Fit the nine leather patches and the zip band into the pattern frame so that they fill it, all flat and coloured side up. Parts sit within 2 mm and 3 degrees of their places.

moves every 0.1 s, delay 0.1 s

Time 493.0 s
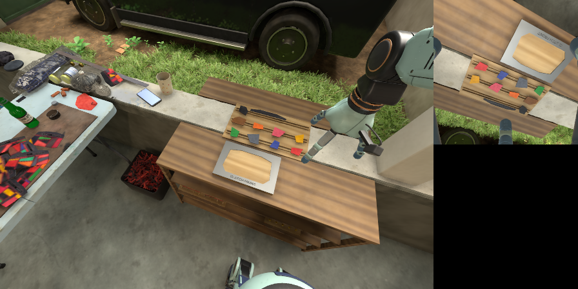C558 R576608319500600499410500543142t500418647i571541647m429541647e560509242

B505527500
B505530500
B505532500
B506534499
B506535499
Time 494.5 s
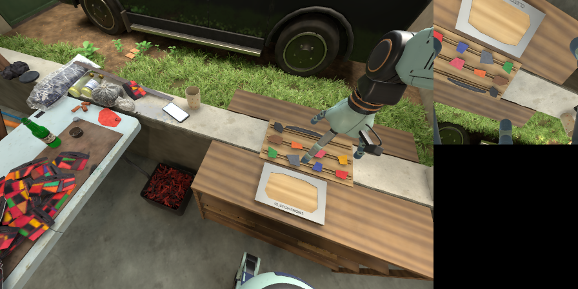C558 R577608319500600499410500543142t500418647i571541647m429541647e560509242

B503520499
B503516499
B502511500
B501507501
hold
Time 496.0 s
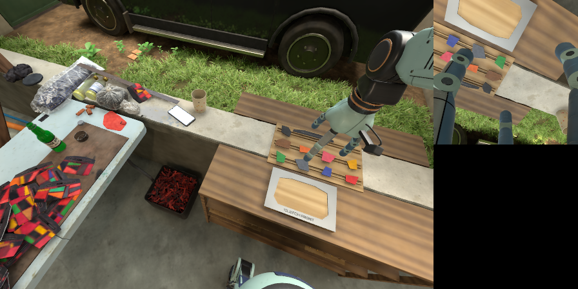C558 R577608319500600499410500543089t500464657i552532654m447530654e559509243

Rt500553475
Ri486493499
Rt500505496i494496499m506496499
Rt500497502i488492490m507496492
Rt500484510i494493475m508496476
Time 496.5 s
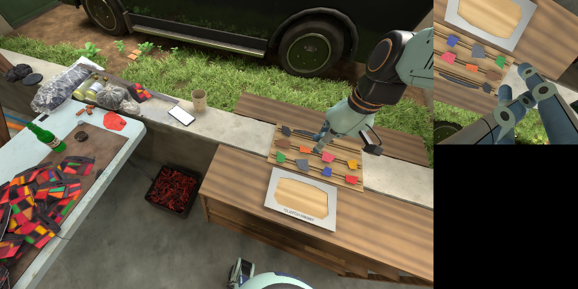C558 R577608319500600499410500543036t500532632i518515656m480511656e559509243

Rt500472514i498495459m502500459
Ri506500463m496503464
Rt500481509i506504477
Rt500489505i501504489m499503487
Rt500493503i504503497m498502494
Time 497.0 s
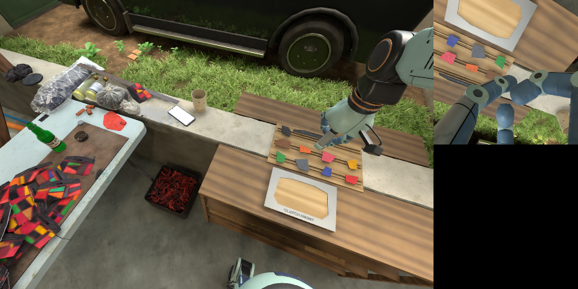C558 R577608319500600499410500543009t500505646i513508612m485508613e559509243

Rt500496501i503502497
Ri501501496
hold
R501500502500503500500i500500499
R503500505501508500500
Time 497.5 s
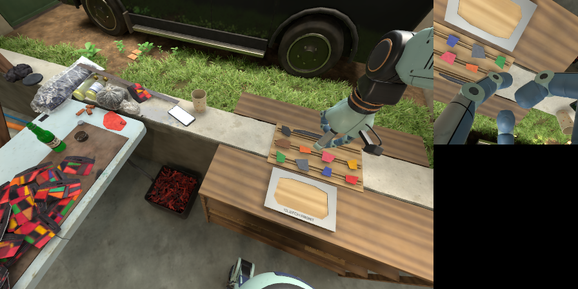C558 R577608319500600499410500543010t500500647i516510608m483510608e559509243

R507500509501515500500
R510501513502523499500
R513502518502532499500
R515503522503539500500
R518505525504543501500
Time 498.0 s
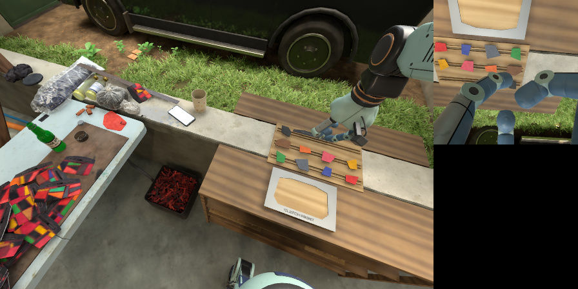C558 R582609326501600502436499577010t500500647i516510608m483510608e561511247

R519507526505545501500
R519509527505545501500
R518510526504545502500
R519513526505546502500
R519515526505545502500
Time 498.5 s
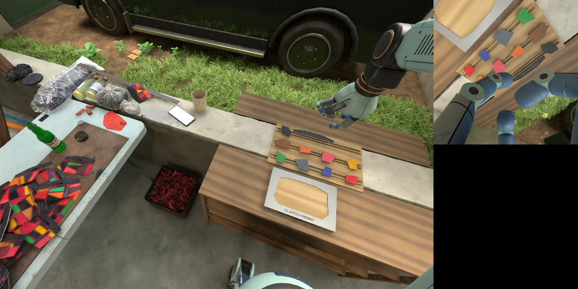C558 R592614341503600507517492598010t500500647i516510608m483510608e565516259

R518517525506545503500
R518520526506544504500
R518522526506545505500
R519524526506545505500
R518527526507545505500
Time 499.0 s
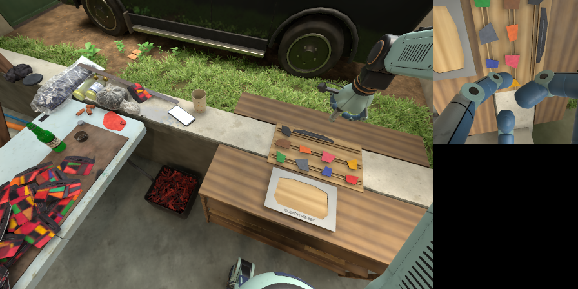C558 R603624355505599513586489550010t500500647i516510608m483510608e571526271

R518530526507545506500
R518531526507544506500
R519534526507545507500
R518537526508544508500
R518540526508544508500
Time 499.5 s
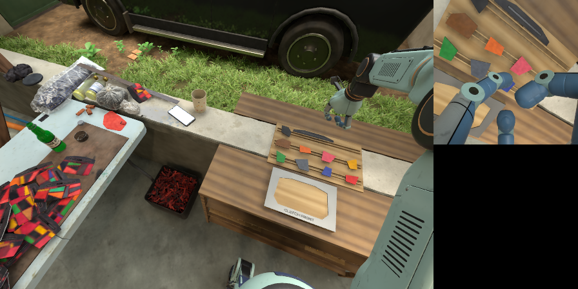C558 R613642370507598519594500466010t500500647i516510608m483510608e578540284

R518542526508544508500
R519546526508545509500
R519548526508544510500
R518550526508543510500
R516549524508539509500
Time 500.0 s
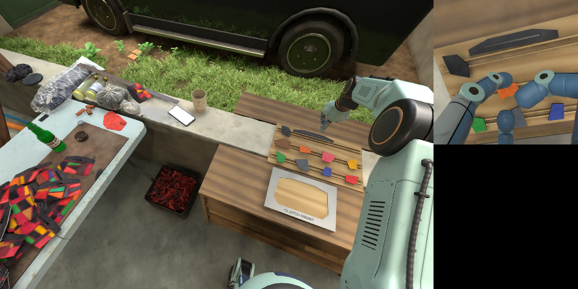C558 R624666384509596525536520409010t500500647i516510608m483510608e586565296

R514544521508534508500
R512536517507528507500
R508526512505520505500
R505516507503512503500
R502507504
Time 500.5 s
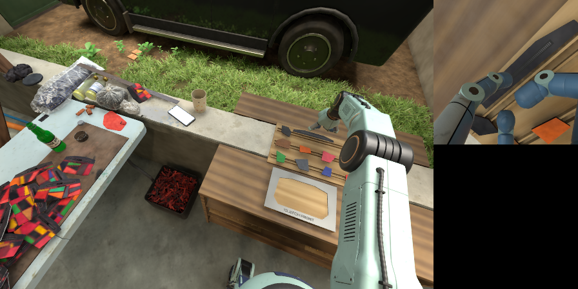C558 R630686393511595529482531407010t500500647i516510608m483510608e589593301

R501502501501501500500
hold
hold
hold
R499508502
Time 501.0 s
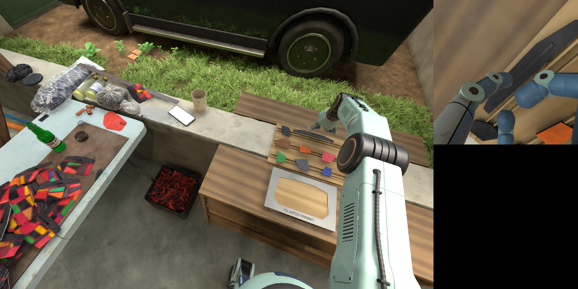C558 R630687394511595530480532407010t500500647i516510608m483510608e589596301

R499516503
R500520502
R501518502
R501515501
R500511500
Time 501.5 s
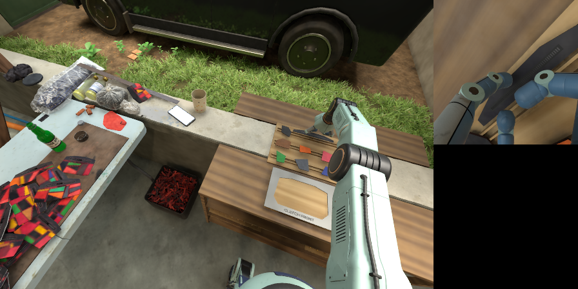C558 R630695395511595530480531407010t500500647i516510608m483510608e589607301

R500506500
hold
R500501499
R499500498
R499500497
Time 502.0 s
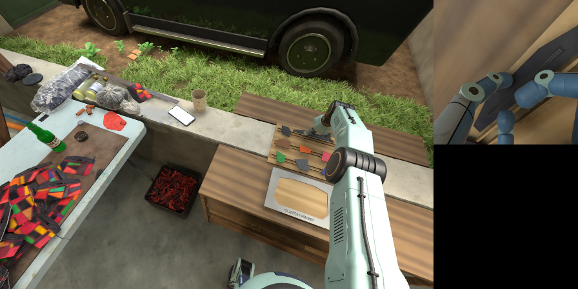C558 R630698395511595530480532407010t500500647i516510608m483510608e589611301

R499501497
R499500497
hold
hold
R500501499
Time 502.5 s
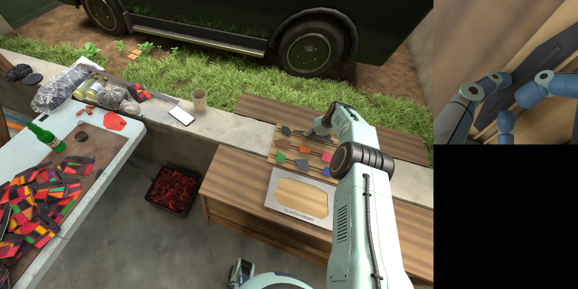C558 R630698393511595530480532407010t500500647i516510608m483510608e589605301

hold
hold
R499500499
Rt500501499
R500499500
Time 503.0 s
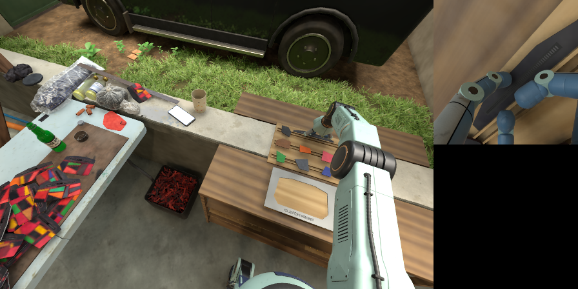C558 R630697393511595530480532407010t500499647i516510608m483510608e589604301

R500498500t500502499
R500496499
R500496499
hold
R500499500t500503498
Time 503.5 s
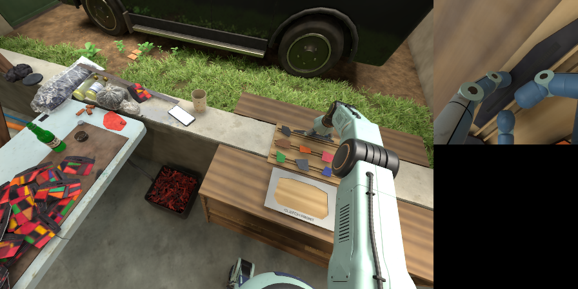C558 R630696393511595530480532407011t500499647i516510608m483510608e589602301

hold
hold
Rt500503498
Rt500504498
R499499499
R499497499
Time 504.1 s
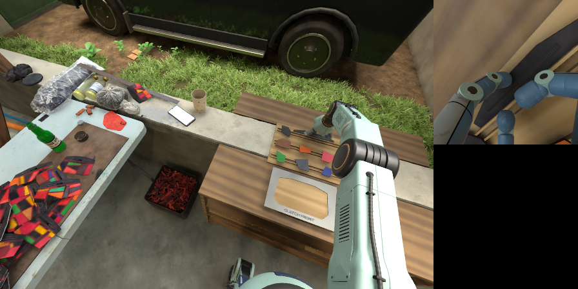C558 R630696393511595530480532407010t500499647i516510608m483510608e589602301

R499496499
R499497498t500504498
R499497498
R499496498
R499496497
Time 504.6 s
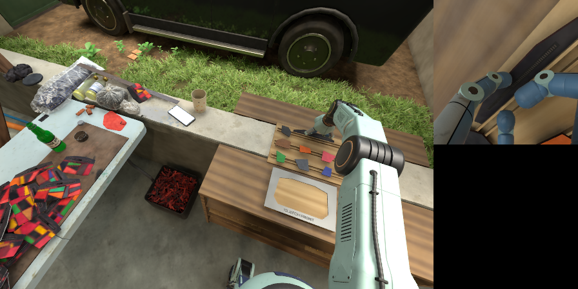C558 R629694392512595530480532407010t500500647i516510608m483510608e589599301

R499497497t500504498
R499497496
R499497496
R499498496
R499499496t500504498
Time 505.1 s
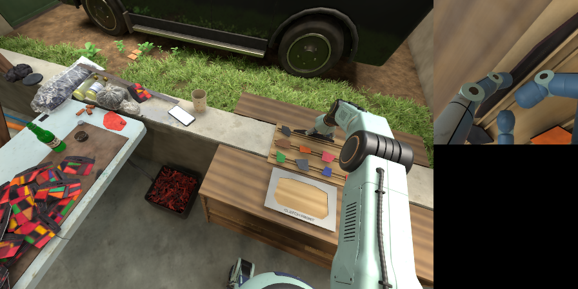C558 R629692391512595530480532407010t500500647i516510608m483510608e589593301

R499499496
R498499496t500503498
R499500496
R499500497
R499500497t500500499
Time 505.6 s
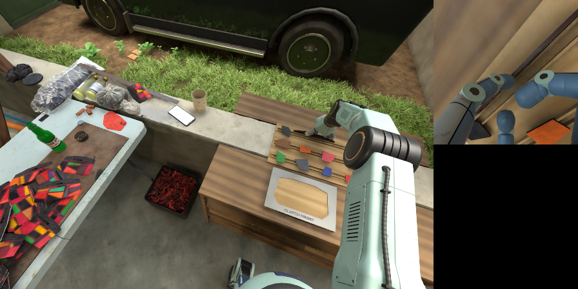C558 R628691389511595530480532407012t500503645i516510608m483510608e589589301

R499500497t500499501
R499500497t500498501
hold
Rt500498501
hold
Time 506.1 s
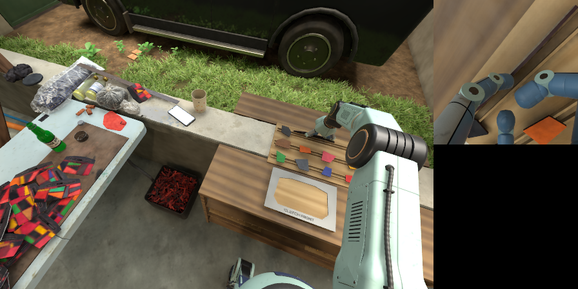C558 R628691387511595530480532407011t500502645i516510608m483510608e589587301

Rt500498502
hold
Rt500498501
R500501499
hold
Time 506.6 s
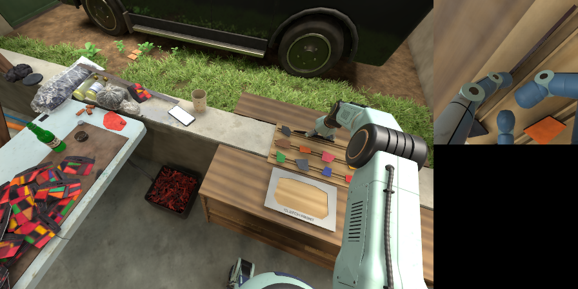C558 R628691387511595530480532407010t500500647i516510608m483510608e589587301

hold
R499501499
hold
hold
Rt500500501
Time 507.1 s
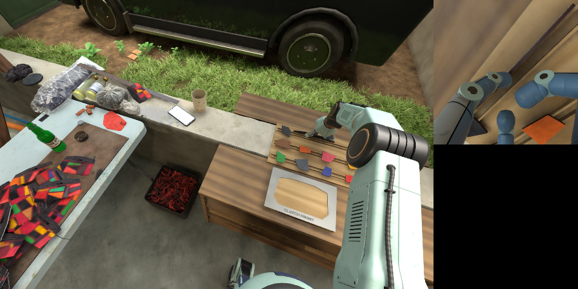C558 R627691387511595530480532407010t500499647i516510608m483510608e589586301

R500500500
R500499500
R500498500
R500496500
R500494500500499500500t500501499
R500496501498491497500
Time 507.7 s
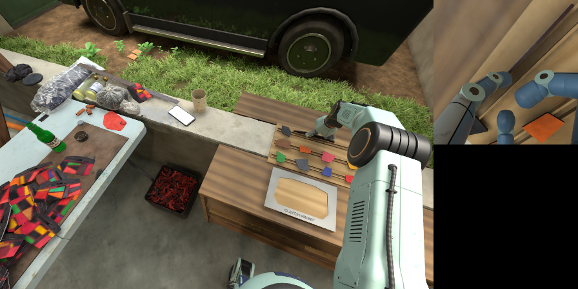C558 R627690386511595530480532407010t500499648i516510608m483510608e589585300

R501498502495481495500
R501499503493471493500
R502499503492464492500
R501500503492463492500
R501500503493466493500
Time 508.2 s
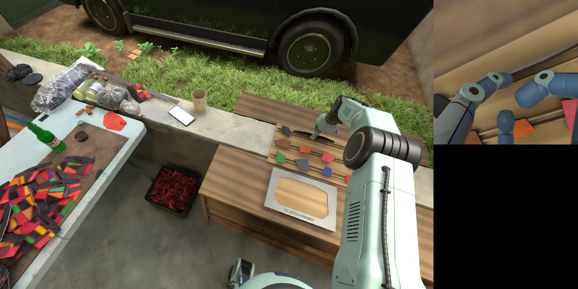C558 R628688388509597524530521407010t500500647i516510608m483510608e589589301

R501500503495473494500
R501500502496481496500
R500500500498490498500
R500500500
hold
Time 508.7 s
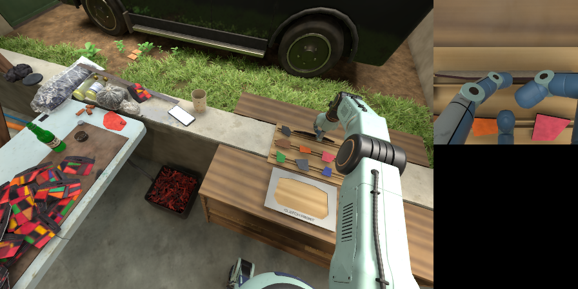C558 R628688388508598520563511423010t500500647i516510608m483510608e589597301

hold
Rt500496501i498499501m502499501
hold
Rt500496501
Rt500496501i498498501m502498501
Rt500496501
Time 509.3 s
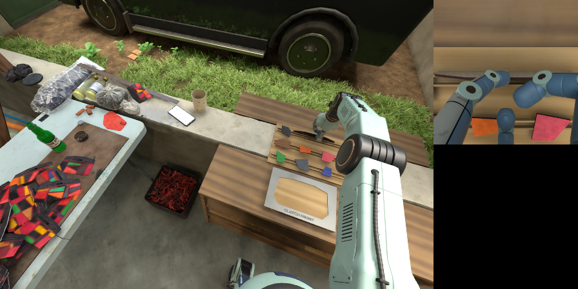C558 R628688388508598520563511423010t500497648i515509609m485509609e589597301

Rt500496501i498499501m502499501
Rt500496501i498499501m502499501
Rt500496501i498499501m502499501
Rt500496501i498499501m502499501
Rt500496501i498499501m502499501
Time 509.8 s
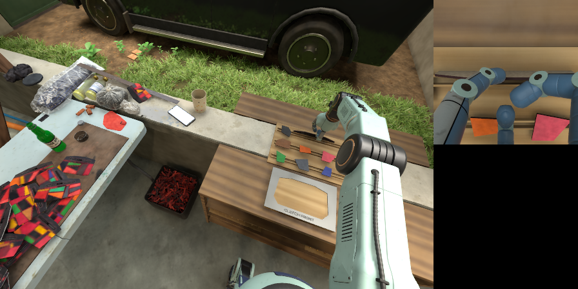C558 R628688388508598520563511423010t500491649i512507611m487507611e589597301

Rt500496501i498499501m502499501
Rt500496501i498499501m502499501
Rt500496501i498499501m502499501
Rt500488502i503502511m497502511
Rt500468503i520512529m480512529
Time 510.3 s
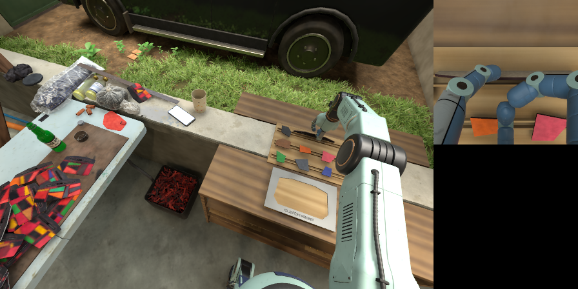C558 R628688388508598520563511423010t500485651i510506612m490506612e589597301

Rt500449500i546526535m454526535
Rt500449496i556532523m444532523
Rt500463493i543525507
Rt500481494i523513497m477513497
hold
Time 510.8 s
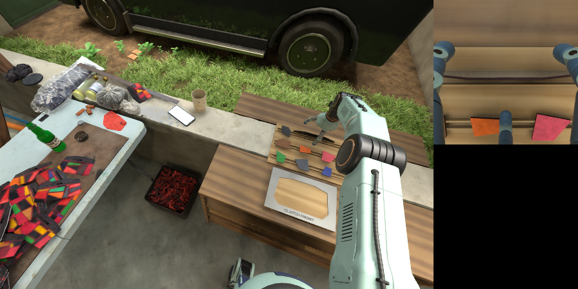C558 R628688388508598520563511423131t500425650i563536649m437536649e589597301

hold
Rt500499498i502501498m498501498
Rt500505501i494497502m506497502
Rt500509503
Ri494496502m506496502
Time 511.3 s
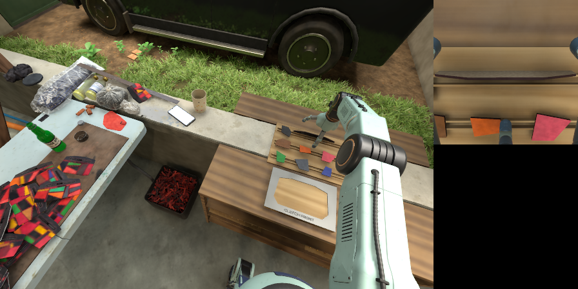C558 R628688388508598520563511423142t500418646i571541646m429541646e589597301

Rt500509503i494496502m506496502
Rt500509503i494496502m506496502
Rt500509503i494497502m506497502
Rt500509502i493497502m507497502
Rt500509502i493497502m507497502
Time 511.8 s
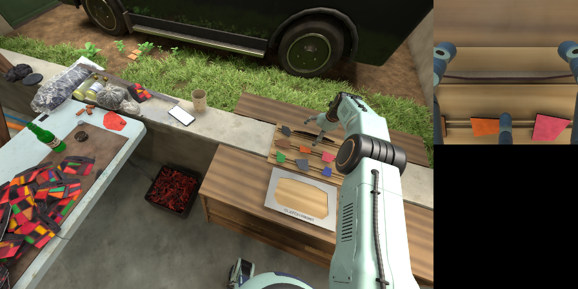C558 R628688388508598520563511423122t500433652i561535650m439535650e589597301

Rt500509501i494496501m506496501
Rt500509501i494496501m506496501
Rt500509501i494496501m506496501
Rt500495497i509505495m491505495
Rt500493493i505503495m494503495
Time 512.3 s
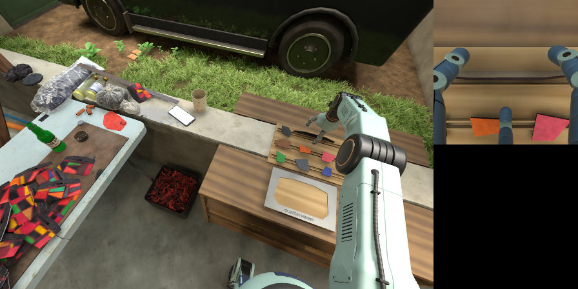C558 R628688388508598520563511423099t500447654i552530652m448530652e589597301

Rt500495493i504502495m496503495
Rt500504496i496498498m504498498
Rt500510498i492495499m508496499
Rt500510500i490494500m509495500
Rt500505500i490494500m509494500
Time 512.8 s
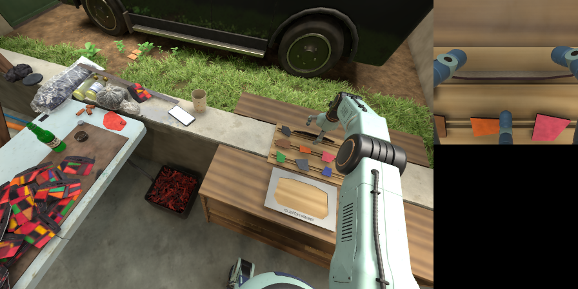C558 R628688388508598520563511423102t500446647i553530647m447531647e589597301

Ri489494500m510494500
Rt500501500i490494500m510494500
Rt500503500i490494500m510494500
Rt500511500i490494500m510494500
Rt500512500i489494500m511494500
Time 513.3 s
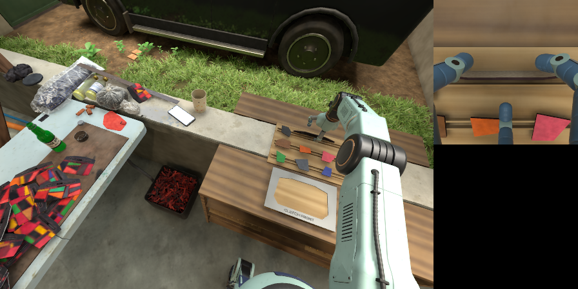C558 R628688388508598520563511423075t500452647i538521647m461522647e589597301

Rt500512500i489494500m511494500
Rt500513500i489494500m511494500
Rt500513500i489494500m511494500
Rt500513500i495497500m507496500
Rt500506500i495497500m505497500
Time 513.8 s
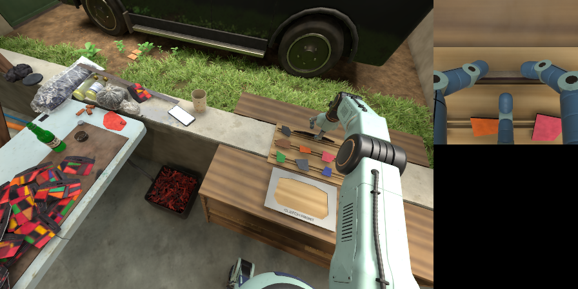C558 R628688388508598520563511423042t500470647i524514647m475515647e589597301

Rt500502499i497498499m503498499
Rt500504498i492495497m508495497
R500501500t500503499i498499499m503498499
R500502500t500506499i495497498m506497498
R500502500t500507498i493496497m507496497
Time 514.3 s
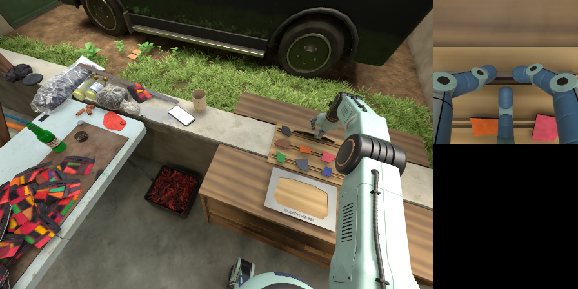C558 R628688388508598520563511423020t500481646i515508645m485509645e589597301

R500502500t500498501i503502501m498501501
R500503500i505503502
R500504500
R500503500m497502501
R500503500
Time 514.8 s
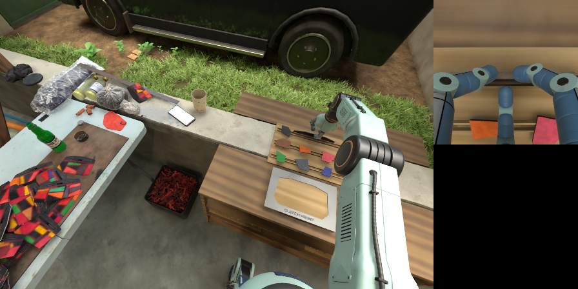C558 R628690388508598520563511423021t500481646i516509646m485509646e589599301

R500503500
R500503500
R500503500
R500504499
R500504499
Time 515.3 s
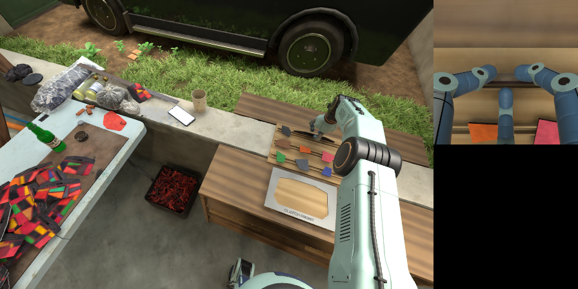C558 R628692388508598520563511423024t500480647i517510646m483510646e589600301

R500503500
R500503500
R500503500
R500502500
R500502500
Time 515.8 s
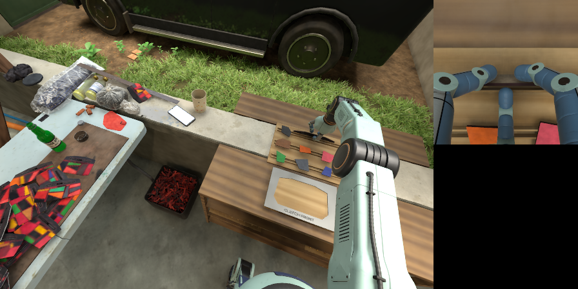C558 R628694388508598520563511423024t500480647i517510646m483510646e589602301

hold
hold
hold
R500501500t500505500i496498500m504498500
R500503500
Rt500505500m504498500
